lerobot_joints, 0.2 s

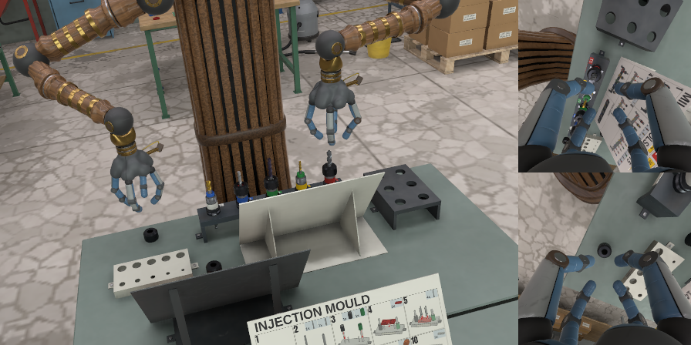R joints 97 74 -126 131 54 -75 58, 370 -415 979, 0 1 -100, 97 -26 -1, 57, tips 0 -38 179, 39 0 179, 0 38 178, -38 0 179. L joints 60 80 -107 137 70 -87 -35, 448 202 1122, 0 0 -100, 41 91 0, 57, tips 0 39 179, 39 0 179, 0 -39 179, -38 0 179. Torso joints 559. Base. Camera 1786 -269 1884, -84 14 -53, 23 97 -10
{"right_j1.pos": 97.3, "right_j2.pos": 73.8, "right_j3.pos": -126.1, "right_j4.pos": 130.7, "right_j5.pos": 53.6, "right_j6.pos": -75.4, "right_j7.pos": 58.4, "right_grip.pos": 29, "right_thumb_x.pos": 0.0, "right_thumb_y.pos": -38.3, "right_thumb_z.pos": 179.0, "right_index_x.pos": 38.5, "right_index_y.pos": -0.1, "right_index_z.pos": 179.0, "right_middle_x.pos": -0.3, "right_middle_y.pos": 38.1, "right_middle_z.pos": 178.5, "right_ring_x.pos": -38.5, "right_ring_y.pos": 0.1, "right_ring_z.pos": 178.7, "left_j1.pos": 59.9, "left_j2.pos": 79.6, "left_j3.pos": -106.9, "left_j4.pos": 137.5, "left_j5.pos": 70.4, "left_j6.pos": -86.7, "left_j7.pos": -34.7, "left_grip.pos": 29, "left_thumb_x.pos": 0.0, "left_thumb_y.pos": 38.5, "left_thumb_z.pos": 178.5, "left_index_x.pos": 39.0, "left_index_y.pos": -0.2, "left_index_z.pos": 178.9, "left_middle_x.pos": -0.3, "left_middle_y.pos": -38.6, "left_middle_z.pos": 178.5, "left_ring_x.pos": -38.2, "left_ring_y.pos": 0.4, "left_ring_z.pos": 178.6, "t1.pos": 559.1, "forward.pos": 0.0, "left.pos": 0.0, "turn_left.pos": 0.0}

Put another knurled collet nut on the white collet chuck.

{"right_j1.pos": 97.3, "right_j2.pos": 70.5, "right_j3.pos": -130.1, "right_j4.pos": 126.1, "right_j5.pos": 49.0, "right_j6.pos": -72.5, "right_j7.pos": 57.4, "right_grip.pos": 29, "right_thumb_x.pos": 0.0, "right_thumb_y.pos": -38.6, "right_thumb_z.pos": 178.9, "right_index_x.pos": 38.8, "right_index_y.pos": -0.2, "right_index_z.pos": 179.1, "right_middle_x.pos": -0.3, "right_middle_y.pos": 38.4, "right_middle_z.pos": 178.6, "right_ring_x.pos": -38.6, "right_ring_y.pos": 0.0, "right_ring_z.pos": 178.8, "left_j1.pos": 59.7, "left_j2.pos": 80.0, "left_j3.pos": -105.9, "left_j4.pos": 137.5, "left_j5.pos": 71.4, "left_j6.pos": -87.1, "left_j7.pos": -34.2, "left_grip.pos": 30, "left_thumb_x.pos": 0.0, "left_thumb_y.pos": 38.6, "left_thumb_z.pos": 178.5, "left_index_x.pos": 39.1, "left_index_y.pos": -0.1, "left_index_z.pos": 178.3, "left_middle_x.pos": -0.2, "left_middle_y.pos": -38.8, "left_middle_z.pos": 178.6, "left_ring_x.pos": -38.3, "left_ring_y.pos": 0.4, "left_ring_z.pos": 178.7, "t1.pos": 558.5, "forward.pos": 0.0, "left.pos": 0.0, "turn_left.pos": 0.0}
